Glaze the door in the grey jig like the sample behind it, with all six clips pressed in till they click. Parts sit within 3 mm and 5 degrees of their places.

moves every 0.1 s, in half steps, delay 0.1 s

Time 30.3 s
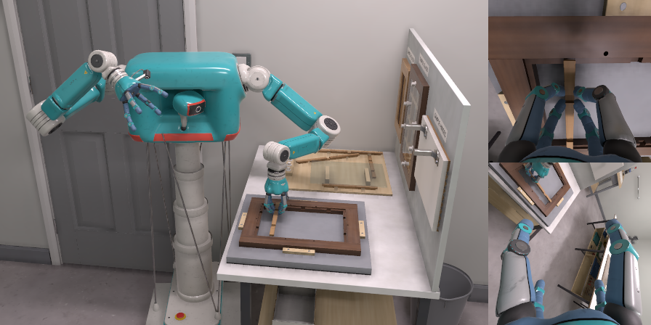C524 R432624634568562461479466409126t500427623i572500623m500572623r428500623e341638662 L530721653500600497581502559017t500515622i515500622m500485622r485500622e576671711

L500506500
L500508500
L500508500
L500508500
L500508500
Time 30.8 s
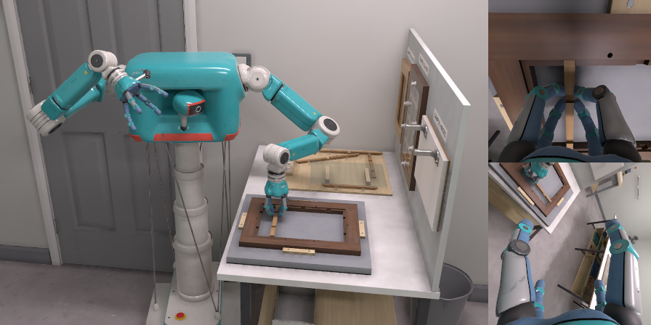C524 R432624634568562461479466409126t500427623i572500623m500572623r428500623e341638662 L530724653500600496580502559017t500515622i515500622m500485622r485500622e576672711

hold
L500504500
hold
hold
L499498504500502500500
L500494508
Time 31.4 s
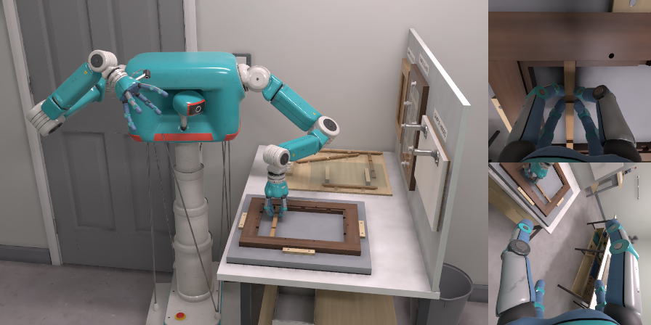C524 R432624634568562461479466409126t500427623i572500623m500572623r428500623e341638662 L530724653500600496581503559017t500515622i515500622m500485622r485500622e576672712

L501494506500500500500
L501496506
L501500504500498500500
hold
L500502502
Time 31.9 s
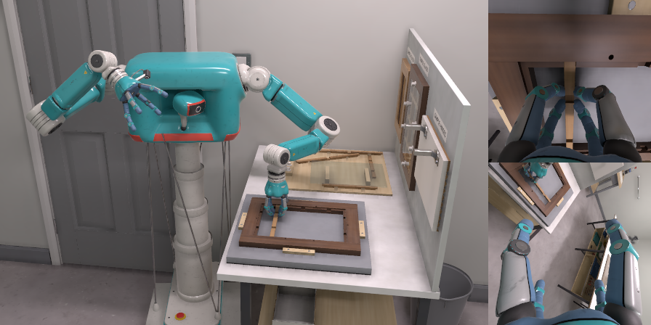C524 R432624634568562461479466409126t500427623i572500623m500572623r428500623e341638662 L530724653500600496580503560017t500515622i515500622m500485622r485500622e576672712

L498502500500502500500
L498502500
hold
hold
L500498500
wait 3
Lt500488493i481500489m499519489r519500490
Lt500495497i491500496m500508496r508500496
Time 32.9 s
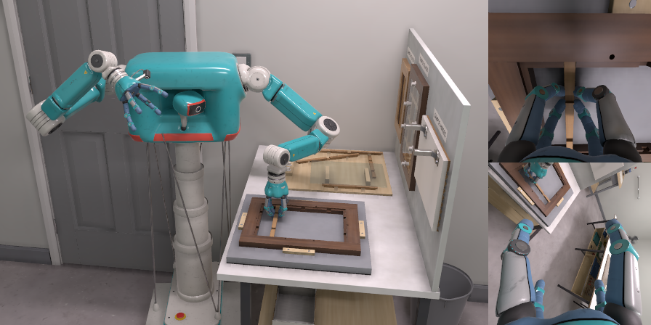C524 R432624634568562461479466409126t500427623i572500623m500572623r428500623e341638662 L530724653500600496581503559017t500515622i515500622m500485622r485500622e576672712

L500500502t500501500i501500500m500499500r499500500
Lt500502500i502500500m500498500r498500500
Lt500503500i503500500m500497500r497500500
Lt500504500i504500500m500496500r497500500
Lt500505500i505500500m500495500r495500500
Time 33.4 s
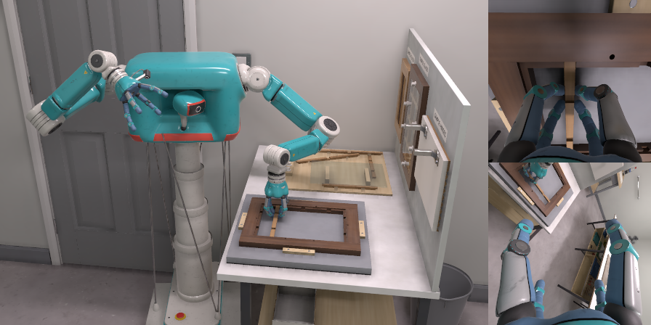C524 R432624634568562461479466409126t500427623i572500623m500572623r428500623e341638662 L530725653500600496581503559024t500519622i518500623m500482623r481500623e576672712

Li505500500m500495500r495500500
Lr497500500
Lt500501501
hold
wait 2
L500470502t500503500i503500501m500497501r497500501
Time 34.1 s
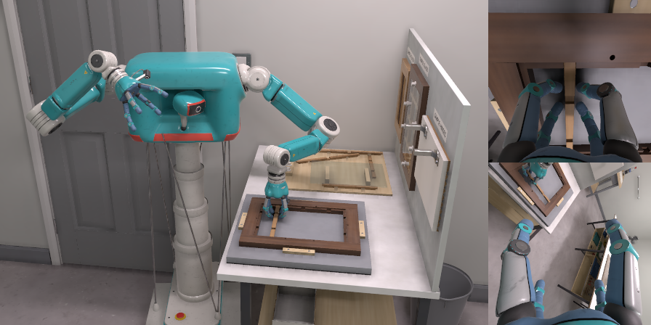C524 R432624634568562461479466409126t500427623i572500623m500572623r428500623e341638662 L530725653500600496581503559034t500523623i524500623m500476623r477500623e576672712

L505440505t500506500i506500501m500494501r493500501
L527426518496500499500i506500500
L550428537491498498500t500504500i504500500m500496500r495500500
L571444557488498495500
L579462565488500493500
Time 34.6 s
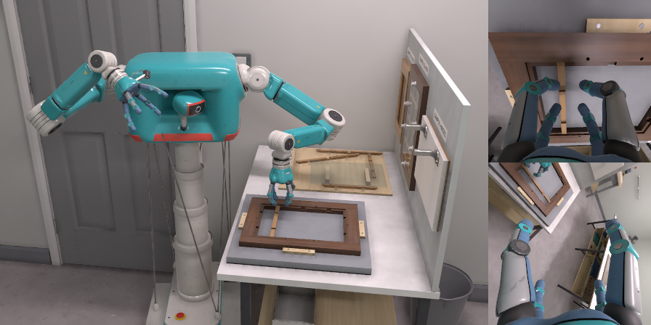C524 R432624634568562461479466409126t500427623i572500623m500572623r428500623e341638662 L538709659501600491580505560045t500529623i529500623m500471623r471500624e586659722

L580478569488500493500e540418608
L582488567489500490500e528416606
L580492567493500487500e515418597
L578496568497500486500e500452601
L581498571501498487500e486480604
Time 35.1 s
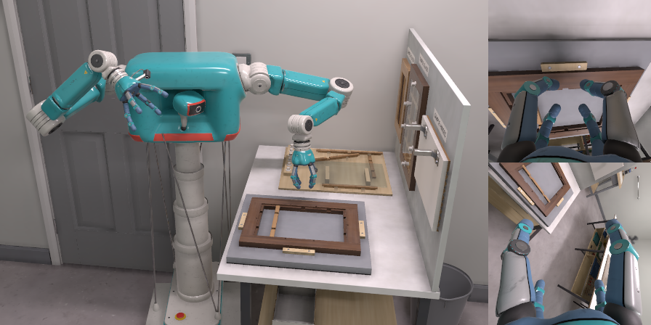C524 R432624634568562461479466409126t500427623i572500623m500572623r428500623e341638662 L560705676510598482581503559046t500529623i529500623m500471623r470500623e593639750

L584498576503496489500e479478600
L584498576506498490500e475476592
L580498577508498490500e469488584
L579498580510496489500e457520588
L577498580510496489500e446546585
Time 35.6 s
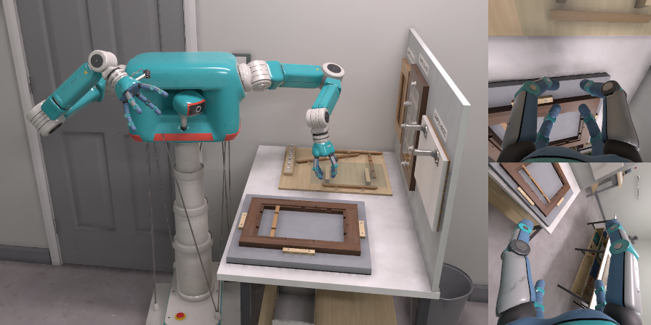C524 R432624634568562461479466409126t500427623i572500623m500572623r428500623e341638662 L581705694519597485579494560046t500529623i529500623m500471623r470500623e587635771

L573498583510498489500e439554579
L572498584509498487500e436550569
L568498585509498487500e435550557
L566498587511498487500e435552546
L565498589512498489500e439550535
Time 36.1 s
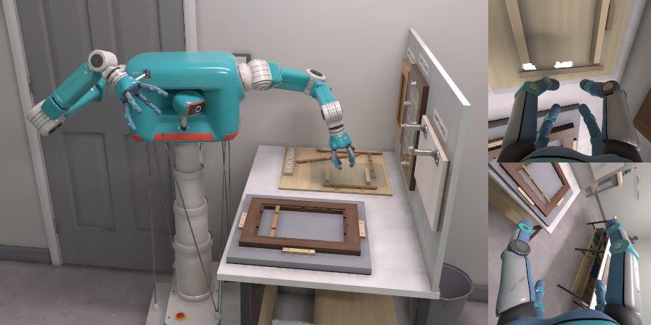C524 R432624634568562461479466409126t500427623i572500623m500572623r428500623e341638662 L602705717530595494576480561046t500530623i529500623m500471623r470500623e571648791

L562496588511498493500e443548526
L563496590508498500500e452546514
L561498592508498508500e466542502
L559500593506498517500e486528493
L559502593502498524500e509498494
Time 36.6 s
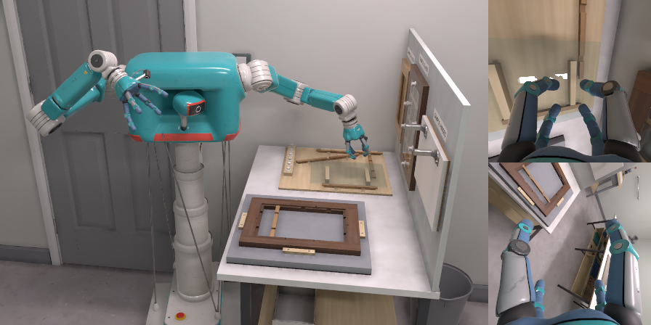C524 R432624634568562461479466409126t500427623i572500623m500572623r428500623e341638662 L621705744530595503575474561046t500530623i529500623m500471623r470500623e557662797

L560508595499498529500e526476496
L560514595497500530500e538470489
L554528586496500528500e542480478
L549544577495500524500
L532552554497500515500
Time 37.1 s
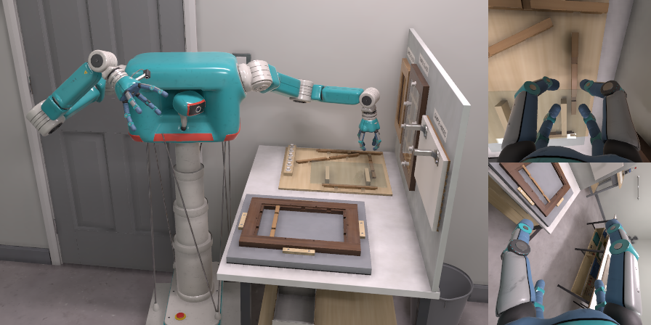C524 R432624634568562461479466409126t500427623i572500623m500572623r428500623e341638662 L636711769505600501579496562046t500530623i529500623m500471623r470500623e566657792

L516548531499500506500
L505534513
L501520504
L500508502
L500502502
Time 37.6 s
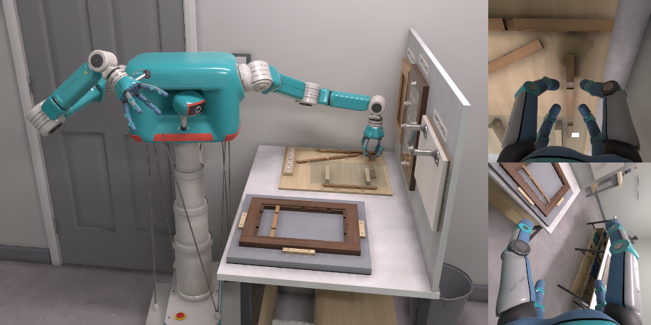C524 R432624634568562461479466409126t500427623i572500623m500572623r428500623e341638662 L639721774500600500579500561046t500530623i529500623m500471623r470500623e569659788

hold
hold
hold
L500520500496498499500t500494500i495500500m500505500r505500500
L500540502493498498500
L500542502i495500500m500505500r505500500
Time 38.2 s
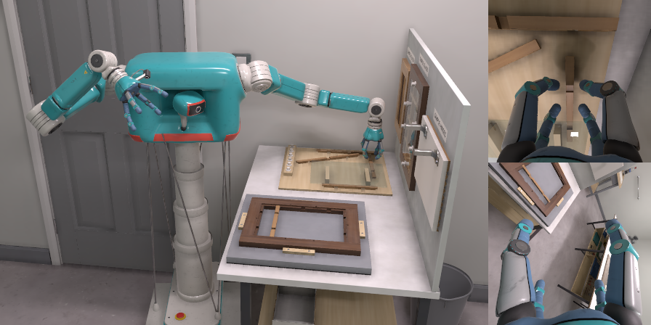C524 R432624634568562461479466409126t500427623i572500623m500572623r428500623e341638662 L639726775501600498578501562039t500526623i527500623m500473623r473500623e568661787

L500530500t500494500i495500500m500506500r506500500
L498514500500500498500t500494500i495500500m500505500r506500500
Li495500500m500505500r506500500
Lt500494500i495500500m500506500r506500500
Lt500494500i495500500m500506500r506500500
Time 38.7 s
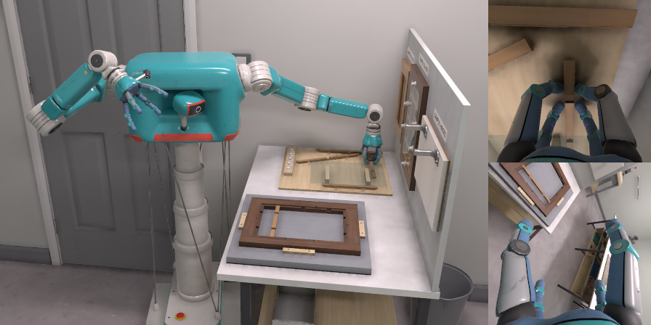C524 R432624634568562461479466409126t500427623i572500623m500572623r428500623e341638662 L639730775502600497578500562026t500519623i521500623m500479623r480500623e568663786

Lt500494500i495500500m500506500r506500500
Lt500500499i499500499m500501499r506500499
Lt500495497i493500497m500508496r507500497
Lt500488493i484500491m500517491r515500491
Lt500482490i476500486m500525486r523500486
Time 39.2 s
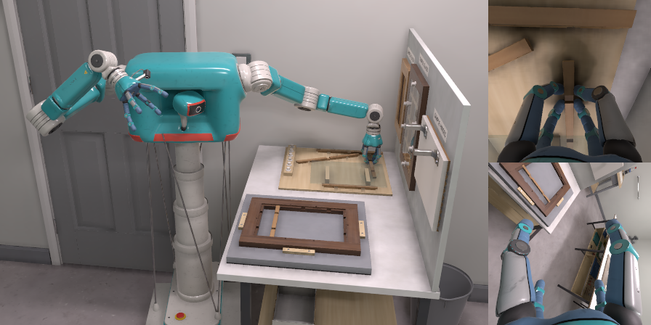C524 R432624634568562461479466409126t500427623i572500623m500572623r428500623e341638662 L639730775502600497578500562019t500515623i518500623m500483623r485500623e568663786

Lt500482490i476500485m500525485r523500485
Li477500487
Lt500484491r522500486
hold
L500498500
hold
L502498500
L507492502500494500500
L514486505500488500500
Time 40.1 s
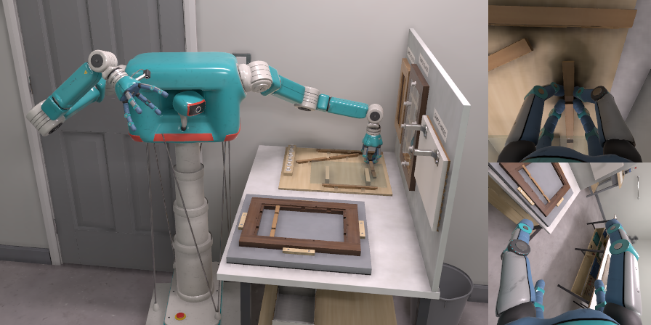C524 R432624634568562461479466409126t500427623i572500623m500572623r428500623e341638662 L640730775502600497578500563017t500514623i516500622m500484623r486500622e568662786

L525488508498478500500
L533494510498472500500
L533498510500472500500
L529498509500474500500
L522496507500480500500
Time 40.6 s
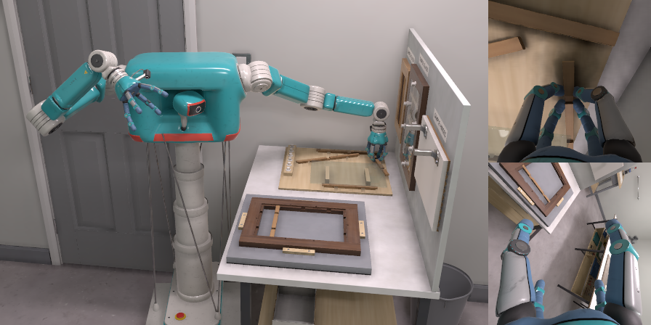C524 R432624634568562461479466409126t500427623i572500623m500572623r428500623e341638662 L647729777502600497562501578017t500514623i516500622m500484623r486500622e576660778

L515496505500486500500
L507494502
L502488501
L500472502
L498456499
